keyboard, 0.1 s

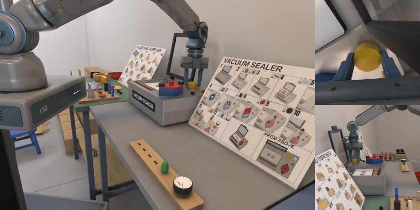R 162 202 898, 0 100 0, 100 0 8, 47. Camera 337, 1 32 95, 100 -3 0

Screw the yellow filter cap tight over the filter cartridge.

> e12 x10
